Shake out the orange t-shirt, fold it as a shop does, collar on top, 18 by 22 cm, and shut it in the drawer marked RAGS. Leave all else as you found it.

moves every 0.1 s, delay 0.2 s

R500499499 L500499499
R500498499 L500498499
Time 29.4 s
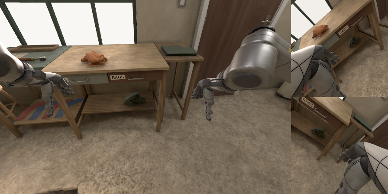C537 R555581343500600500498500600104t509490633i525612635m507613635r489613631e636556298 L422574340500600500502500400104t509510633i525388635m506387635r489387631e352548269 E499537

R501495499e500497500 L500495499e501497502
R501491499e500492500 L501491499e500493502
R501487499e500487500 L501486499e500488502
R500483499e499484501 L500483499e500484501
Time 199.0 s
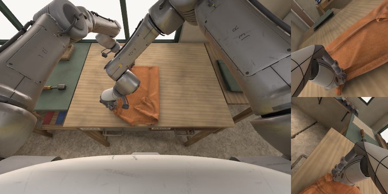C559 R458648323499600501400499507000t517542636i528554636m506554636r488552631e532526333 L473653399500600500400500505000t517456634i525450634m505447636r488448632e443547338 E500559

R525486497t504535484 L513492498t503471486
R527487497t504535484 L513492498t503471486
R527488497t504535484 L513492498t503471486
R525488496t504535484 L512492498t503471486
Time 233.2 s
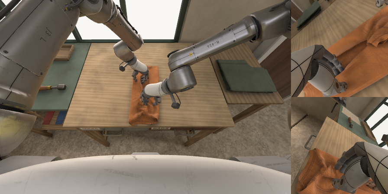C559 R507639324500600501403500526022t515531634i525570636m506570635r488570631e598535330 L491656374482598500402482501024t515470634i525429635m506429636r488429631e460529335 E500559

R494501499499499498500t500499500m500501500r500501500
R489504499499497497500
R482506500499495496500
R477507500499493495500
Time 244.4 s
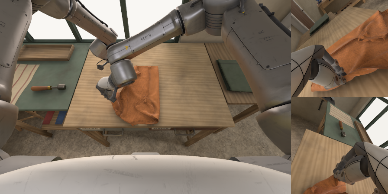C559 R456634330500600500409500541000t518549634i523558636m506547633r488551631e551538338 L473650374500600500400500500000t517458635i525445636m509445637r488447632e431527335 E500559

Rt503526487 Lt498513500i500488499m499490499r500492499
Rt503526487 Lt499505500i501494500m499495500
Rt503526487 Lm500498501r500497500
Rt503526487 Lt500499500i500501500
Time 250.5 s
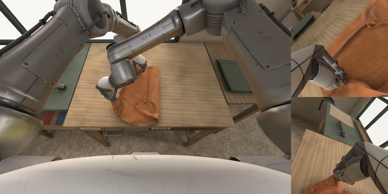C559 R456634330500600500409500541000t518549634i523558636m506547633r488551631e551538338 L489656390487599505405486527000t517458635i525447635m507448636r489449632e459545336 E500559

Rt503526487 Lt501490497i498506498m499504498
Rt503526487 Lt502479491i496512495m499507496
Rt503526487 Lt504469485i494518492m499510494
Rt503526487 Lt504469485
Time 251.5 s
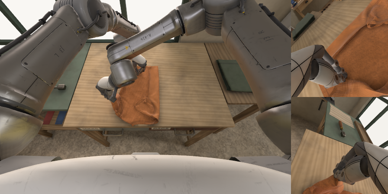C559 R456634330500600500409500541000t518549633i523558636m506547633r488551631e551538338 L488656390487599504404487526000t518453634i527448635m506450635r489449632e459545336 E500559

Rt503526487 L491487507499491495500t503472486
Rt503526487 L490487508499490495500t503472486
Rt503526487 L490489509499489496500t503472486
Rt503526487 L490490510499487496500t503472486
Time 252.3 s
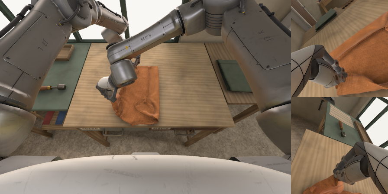C559 R456634330500600500409500541000t518549633i523558636m506547633r488551631e551538338 L481648398498600500400498500000t518452634i527447635m506450635r489449632e448541338 E500559

Rt503526487 Lt500502500i498499500m500496501
Rt503526487 Lt501494498i498504498m500501500
Rt503526487 Lt501496499i499503499m500501500
Rt503526487
Rt503526487
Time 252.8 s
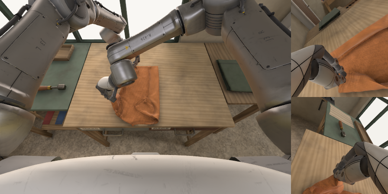C559 R456634330500600500409500541000t518549633i523558636m506547633r488551631e551538338 L481648399500600500400500497000t518454634i525444636m506446635r489445632e447541338 E500559

Rt503526487 Lt501497499
Rt503526487 Lt500498499
Rt503526487
R502499499t503526487 L500498498i500502499
R506497499500499500500t503526487 L498496498500498500500t499503500i500497500m500495500r500495500
R511495498500497500500t503526487 L496493498500497500500t498514501i501487501m500487501r500489500
R518492498500496500500t503526487 L493488497501495500500t497518500i501481500m500482502r500478501
R523490497500495500500t503526487 L491486497501494500500t497517499i499485500m500489499r500484500
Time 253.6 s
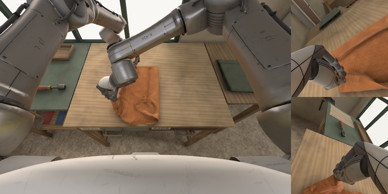C559 R458634330500600500408500540000t518549634i523558636m506547633r488551631e552538338 L480647398500600499400500495000t517456634i526442636m506443635r489442632e446540338 E500559

R525490498500495500500t503526487 L489485496500494500500i499491499m500490499r500491499
R526491498500495500500t503526487 L488485496500494500500t499504500
R525494498500495499500t503526487 L487486496500492500500
R526497497500494499500t503526487 L485486496500491500500
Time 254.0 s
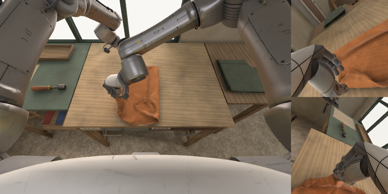C559 R466630329499600500406499534000t518549633i523558636m506547633r488551631e560533338 L476642398500600500401500487034t514475634i525424636m506426635r489424631e443533337 E500559

R526502497500494500500t503526487 L483488495500490500500
R526505497500494500500t503526487 L482488495500489500500
R526507497500494500500t503526487 L482489495500488500500
R525508497500494499500t503526487 L482489495500488500500
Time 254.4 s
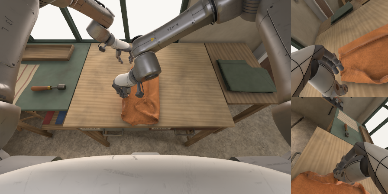C559 R477630329499600501403499526000t518549633i523558636m506547633r488551631e569528337 L469637396500600500404500474036t514476634i525423635m506424635r489423631e437524336 E500559

R525510497499494499500t503526487 L482491495500489500500
R524511497499494500500t503526487 L484491495500490500500
R523514498500494500500t503526487 L487493494500491500500
R522516497500495500500t503526487 L489494495500491500500
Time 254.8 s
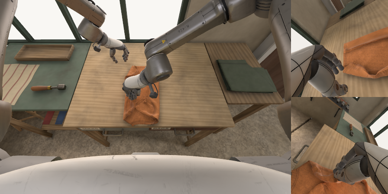C559 R487633329500600500402500517000t518550633i523558637m506547633r488551631e575525335 L462633395500600501409500458036t514476634i525423635m506424635r489423631e431517333 E500559

R521517497500495499500t503526487 L490495495500492500500
R520517497500495499500t503526487 L490495495500492501500
R519518497500496500500t503526487 L491496495500492501500
R518519497500497500500t503526487 L492496495500493500500
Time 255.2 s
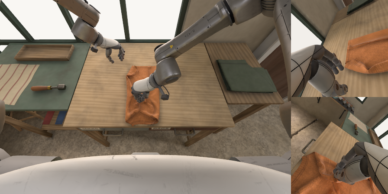C559 R496640329500600501400500510000t518550633i523558637m506547633r488551631e577525335 L457631393500600501415500447036t514476634i525423635m506424635r489423631e427513331 E500559

R518520497500497500500t503526487 L494498495500494500500
R517520497500497500500t503526487 L494498496500494500500
R513517498t503526487 L495499496500495500500
R509512498500499500500t503526487 L496499497500497500500
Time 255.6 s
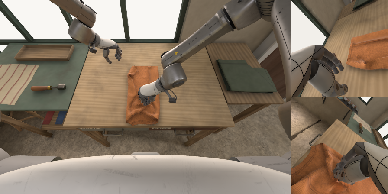C559 R504648328500600500400500505000t518550633i523558637m506547633r488551631e578528335 L454630391500600501421500439036t514476634i525423635m506424635r489423631e424510330 E500559

R505506498t503526487
Rt503526487
Rt503526487
Rt503526487
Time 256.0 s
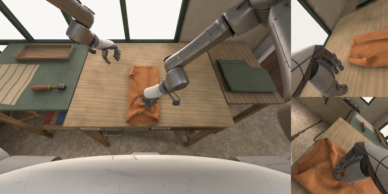C559 R507653328500600500400500503000t518550633i523558637m506547633r488551631e580531335 L453630391500600501423500436036t514476634i525423635m506424635r489423631e422509329 E500559

Rt503526487
Rt503526487
Rt503526487 Lt500498500
Rt503526487 L504500499500501500500t501495500i499504500m500504500r500503500e501506503
Rt503526487 L509502500500504500500t501494500i499505500m500505500r500505500
Rt503526487 L516506501500509500500i500505500m500505500
Rt503526487 L522508503500513500500t500496500i500502500m500501500r500503500
Rt503526487 L526509504500514500500t501490498i500505499m500502499
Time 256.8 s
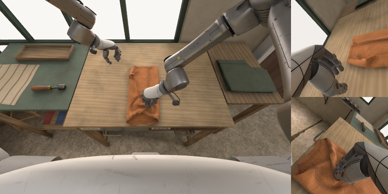C559 R507653328500600500400500503000t518550633i523558637m506547633r488551631e580532336 L455631391500600500421500439027t515470634i525427635m506428635r489427631e424512330 E500559

Rt503526487 L528510504500515500500t500499500i500501500m500501500
Rt503526487 L528510503500515500500t499503500
Rt503526487 L526510503500515500500
Rt503526487 L526510504500515499500
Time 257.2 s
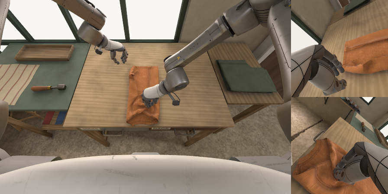C559 R507653328500600500400500503000t518550633i523558637m506547633r488551631e580532335 L465636393500600500410500457019t516465634i525431635m506430635r489429631e432519334 E500559

Rt503526487 L527510504500515499500
Rt503526487 L526511503501515500500
Rt503526487 L525511503501515500500
Rt503526487 L523513503500513500500
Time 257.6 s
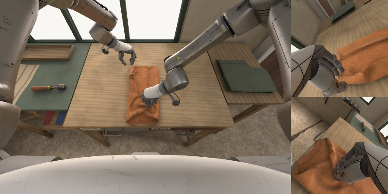C559 R507653328500600500400500503000t518550633i523558637m506547633r488551631e580532335 L475640395500600499403500475023t515469634i525430635m506430635r489429631e438526336 E500559

Rt503526487 L519517501500510500500
Rt503526487 L515522500501507500500
Rt503526487 L510526499
Rt503526487 L506525499
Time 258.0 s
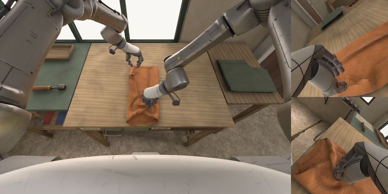C559 R507653328500600500400500503000t518550633i523558637m506547633r488551631e580532335 L484646396500600499400499493023t515469634i525430635m506430635r489429631e446537337 E500559

Rt503526487 L503521498
Rt503526487 L502512498
Rt503526487 L501504498
Rt503526487
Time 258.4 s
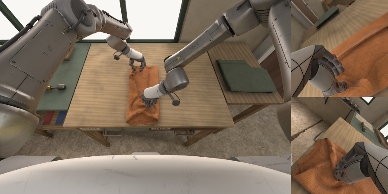C559 R507653328500600500400500503000t518550633i523558637m506547633r488551631e580532335 L487656397500600500400500496023t515469634i525430635m506430635r489429631e449548337 E500559

Rt503526487
Rt503526487
Rt503526487 Lt500500501
Rt503526487 L499499499
Rt503526487
Rt503526487 L499500498
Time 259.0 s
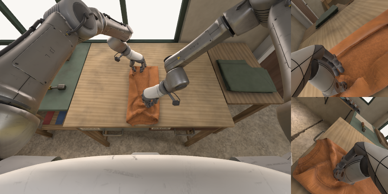C559 R507653328500600500400500503000t518550633i523558637m506547633r488551631e580532335 L488657397500600500400500496023t515469635i525430635m506430635r489429631e449549337 E500559

Rt503526487 L499500498t500501500
Rt503526487
Rt503526487
Rt503526487
Rt503526487 Lt500502500
Rt503526487
Rt503526487
Rt503526487
Rt503526487 Lt500498500i500502500m500502500r500502500
Rt503526487 Lt501496500i500505500m500505500r500505500
Rt503526487 L498500498t501496500
Rt503526487 L498500498t501495500i500505500m500505500r500505500
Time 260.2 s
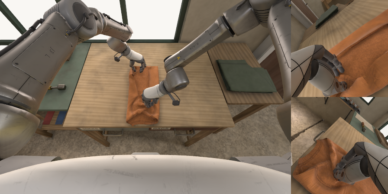C559 R507653328500600500400500503000t518550633i523558637m506547633r488551631e580532335 L487658397500600500400500496020t516468634i525432635m506432635r489431631e449549337 E500559

Rt503526487 L498500498t501496500i500505500m500505500r500505500
Rt503526487 L498500498t501496500i500505500m500505500r500505500
Rt503526487 L497500499t501495500i500506500m500505500r500505500
Rt503526487 L497500499i500506500m500505500r500505500
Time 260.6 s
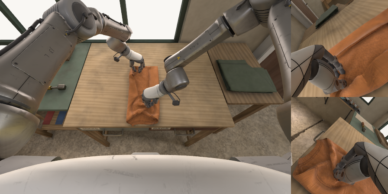C559 R507653328500600500400500503000t518550633i523558637m506547633r488551631e580532335 L487658397499600500400499496009t516463634i525438636m506438635r489438631e449549338 E500559

Rt503526487 L498500498t501495500i500506500m500505500r500505500
Rt503526487 L498500498t501495500i500506499m500505500r500505500
Rt503526487 Lt501495500i500506499m500506500r500505500
Rt503526487 Lm500506499r500505500
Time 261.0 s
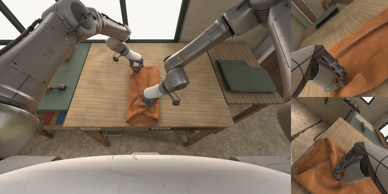C559 R507653328500600500400500503000t518550633i523558637m506547633r488551631e580532335 L486657397500600500400500496000t517459635i526444636m506443636r489444631e448549338 E500559

Rt503526487 Lt501488496i498508497m500505497
Rt503526487 Lt503475491i496514495m499509495
Rt503526487 Lt505465485i494518492m499512494
Rt503526487 Lt504465485
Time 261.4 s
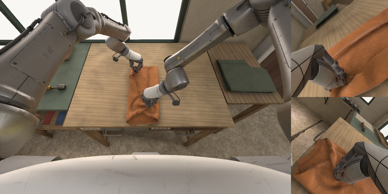C559 R507653328500600500400500503000t518550633i523558637m506547633r488551631e579532336 L486657397500600500400500496000t517460636i526447635m507445636r489449631e448549338 E500559

Rt503526487 Lt504467485
Rt503526487 Lt504467485
Rt503526487 Lt504468485
Rt503526487 Lt504468485
Rt503526487 Lt504468485
Rt503526487 Lt504468485
Rt503526487 Lt504468485
Rt503526487 Lt504468485
Rt503526487 Lt504469485
Rt503526487 Lt504469485
Rt503526487 L500498499500499499500t504469485
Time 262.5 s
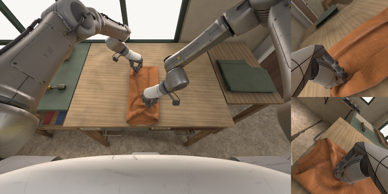C559 R507653328500600500400500503000t518550633i523558637m506547633r488551631e579532335 L485658397500600500400500496000t518455635i528446636m506449635r489449631e448549338 E500559

Rt503526487 L501493499t504469485
Rt503526487 L501490500500498499500t504469485
Rt503526487 L501488500500497500500t504469485
Rt503526487 L500490499t504469485
Rt503526487 L500493500t504469485
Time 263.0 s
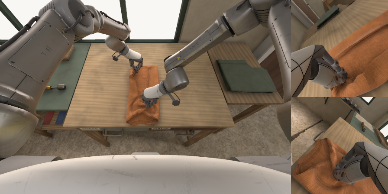C559 R507653328500600500400500503000t518550633i523558637m506547633r488551631e580532335 L486656397500600500400500495000t518455635i528446636m506449635r489449631e447547338 E500559

Rt503526487 Lt504469485
Rt503526487 Lt504469485
Rt503526487 Lt504469485
Rt503526487 Lt504469485
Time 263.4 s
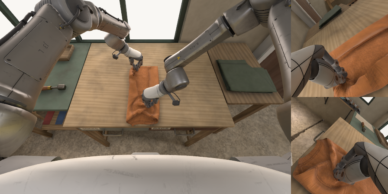C559 R507653328500600500400500503000t518550633i523558637m506547633r488551631e580532335 L486653397500600500400500493000t518455635i528446636m506449635r489449631e447544338 E500559

Rt503526487 L500499499500499499500t504469485
R501500499t503526487 L501498501500497499500t504469485
Rt503526487 L502498505500494500500t504469485
R501500499500500499500t503526487 L504497508500492500500t504469485
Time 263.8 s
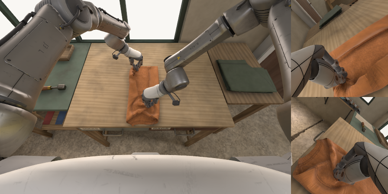C559 R507653328500600500400500503000t518550633i523558637m506547633r488551631e580532335 L486653398501600500400501492000t518455635i528446636m506449635r489449631e447544338 E500559

R501501499t503526487 L505498508500491500500t504469485
R501501499t503526487 L504498509500491500500t504469485
R501501499t503526487 L504500508500490500500t504469485
R501500499t503526487 L505502508500490500500t504469485
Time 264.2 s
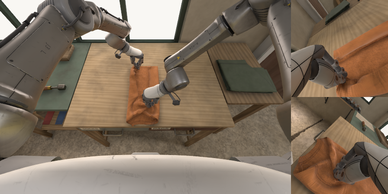C559 R508653328501600500400501503000t518550633i523558637m506547633r488551631e579531335 L488653401501600499402501481000t518455635i528446636m506449635r489449631e448545338 E500559

R501500499t503526487 L506503507501490500500t504469485
R501501500t503526487 L506504507501491500500t504469485
R501501500t503526487 L505504505500492500500t504469485
R501501499t503526487 L503504503500493500500t504469485
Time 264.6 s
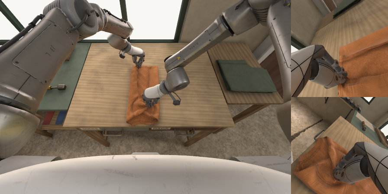C559 R508654329500600500400500503000t518550633i523558637m506547633r488551631e579531335 L490654405501600500406501467000t518455635i528446636m506449635r489449631e451546337 E500559

Rt503526487 L502501502t504469485
Rt503526487 L501499500501498500500t504469485
Rt503526487 Lt504469485
Rt503526487 Lt504469485
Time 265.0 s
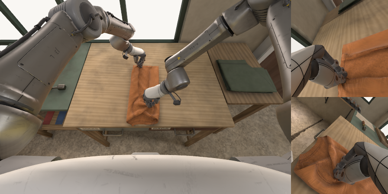C559 R508654329500600500400500503000t518550633i523558637m506547633r488551631e578531335 L491656407501600499408501460000t518455635i528446636m506449635r489449631e453548337 E500559

Rt503526487 Lt504469485
Rt503526487 Lt504469485
Rt503526487 Lt504469485
Rt503526487 Lt504469485
Rt503526487 Lt504469485
Rt503526487 Lt504469485
Rt503526487 Lt504469485
Rt503526487 Lt504469485
Rt503526487 Lt504469485
Rt502521489i498482492m500499499r500503500 L500499499t503474488i493515493m500505496r500497500
R502499499t500505497i500495497m501510502r500508500 L501499499t500491495i496503498m500493501r500493500
R503499499t497487500i500506499m501521503r500512500 L503500499t498508499i497489500m500489500r500488500
R503499499t497483502i499510500m500518503r500515501 L504499499t498515500i496484500m500483502r500484501
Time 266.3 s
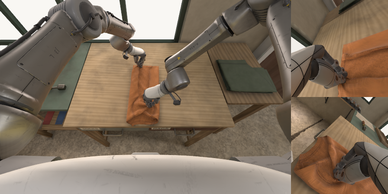C559 R509654329501600500400501503000t519550633i527557636m506547632r488553631e578531335 L491656407501600500409501459000t518455634i529447635m507448635r489447631e453548337 E500559

R503499499t496476503i500508499m500518504r500511500 L504499499t497517501i499487499m500486500r500489500
R503499500t498486502i500506500m500511502r500507500 L503498500t499509501i499492500r500494500
R503498500t499496500i499503500m500505501 L502498499t500502500i499498500m500498499
R503497500t500501500r500501500 L502497499t500499500r500499500
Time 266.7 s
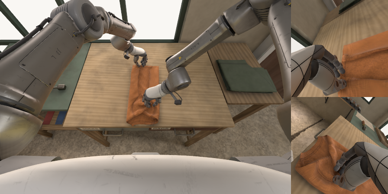C559 R510654329501600500400501503015t516535634i526566636m506565635r488568632e579530335 L493656407501600500409501459019t516467634i526432635m507432636r489432632e454549337 E500559

R503496499m500499500 L502495499i500501500
R502496498t500501500 L501494498
R501494498 L500493498
R500492499 L500492498
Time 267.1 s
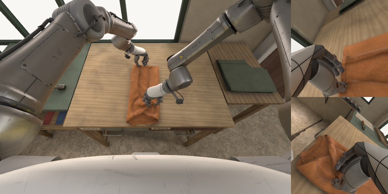C559 R511653330500600500400500503023t515531634i525569636m506570636r488570631e579529335 L494655408501600500409501459023t515469634i525430635m507430635r489430631e455548337 E500559

R499493499 L500493498
hold
hold
hold
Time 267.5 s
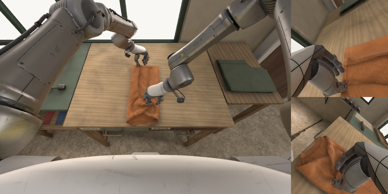C559 R512651330501600500400501503022t515531634i525569636m506570636r488570631e579526335 L494653408501600500409501459023t515469634i525430635m507430635r489430631e455546337 E500559

hold
hold
R499499499e499501500
Re499500500
hold
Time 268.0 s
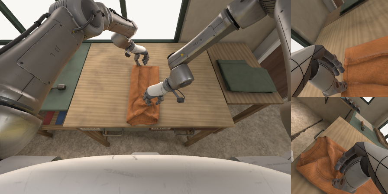C559 R511651330500600500400500503022t515531634i525569636m506570636r488570631e579526334 L494652408501600500409501459023t515469634i525430635m507430635r489430631e455546337 E500559

hold
hold
R502492500500503500500t500499500i500502500m500502500r500502500 L497491498500497501500t500503500i500497500m500498500r500497500
R505484503500507500500t499496500i500504500m500504500r500504500 L494484497500494501500t499504500i500496500m500496500r500496500
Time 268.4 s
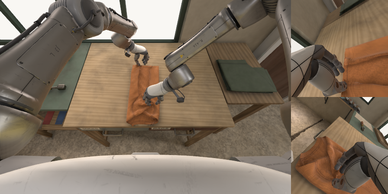C559 R511650330500600500400500503022t515531634i525569636m506570636r488570631e579526334 L494652408501600500409501459023t515469634i525430635m507430635r489430631e455545337 E500559

R509478508500511500500i500504500 L491477497500490501500
R512477513500514501500t500498500 L489477496500488500500t500501500
R513481519500515501500 L488481496499488499500
R512487523499515501500 L487487496499489499500
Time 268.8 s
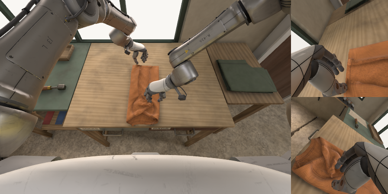C559 R514644333500600500401500515029t515528634i525573636m506573636r488574631e584522332 L491646407500600500413500450030t515472634i525427635m507426635r489426631e454538337 E500559

R511492527499515501500 L487492496499490499500
R511495528499516501500 L486494497499491499500
R512496528499516501500 L487494496498491499500
R512496528499515502500 L487494496499490498500
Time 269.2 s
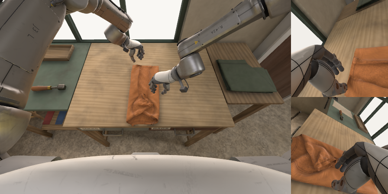C559 R519639343498600499407499536030t515528634i525574636m506573636r488574631e592518329 L486641406502600499422500437030t515472634i525426635m507426635r489426632e451528336 E500559

R512496528499515502500 L487494496499490498500
R512496527499515501500 L486495496499491499500
R512496528499515501500 L486494497499491499500
R512496528499515501500 L487494497499490499500
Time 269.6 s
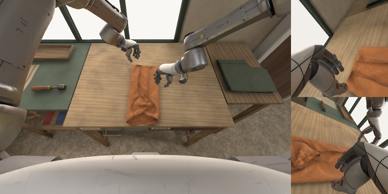C559 R524638355496600497417498556030t515528634i525574636m506573636r488574631e595519328 L481639405504600498432501427030t515472634i525426635m507426635r489426632e447524336 E500559

R511496528499515501500 L487495496499490498500
R511495527499516501500 L487495496499491498500
R511496527499516501500 L486495496499491498500
R512496528500515502500 L487494496498490499500
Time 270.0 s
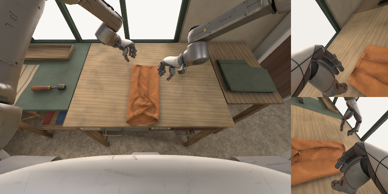C559 R529636369493600496433499574030t515528634i525574636m506573636r488574631e596517327 L476637404507600497444502417030t515472634i525426635m507426635r489426632e443519335 E500559

R512496528500515501500 L487494496499490499500
R512496527499515501500 L488495496499491499500
R511495527499515501500 L487495496499491499500
R511496527499515501500 L486495496499490498500
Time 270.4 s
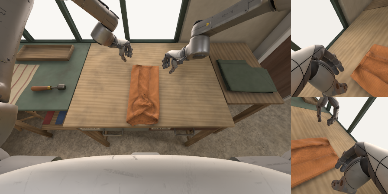C559 R534635379490599496449499586030t515528634i525574636m506573636r488574631e595518327 L471635403509600497455501411030t515472634i525426635m507426635r489426631e440517334 E500559

R511496527499516501500 L486494496499490498500
R510496526500515501500 L487495496499491499500
R508496522500512501500e507514502 L489495497499493499500
R508497515500509501500e528524498 L493497497499494500500
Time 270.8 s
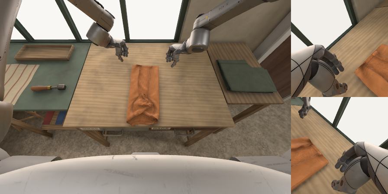C559 R539633393487599496471500596030t515528634i525574636m506573636r488574631e584514330 L465633402512599496469501405030t515472634i525426635m507426635r489426632e437513332 E500559

R508499506500505500500e523520498
R503499500e509509499 L501498498500499500500
hold
hold
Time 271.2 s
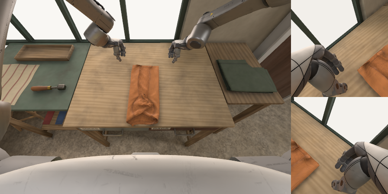C559 R541633398486599497479500598030t515528634i525574636m506573636r488574631e590519329 L463632401513599496474500403030t515472634i525426635m507426635r489426632e436511332 E500559

hold
hold
R500500496
R499500495
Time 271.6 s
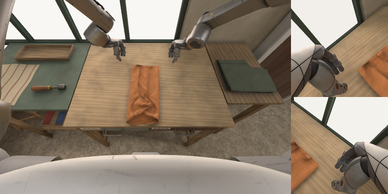C559 R541633398487599497479500598030t515528634i525574636m506573636r488574631e591518329 L464632401513599496474500403030t515472634i525426635m507426635r489426632e436511332 E500559

hold
hold
hold
hold
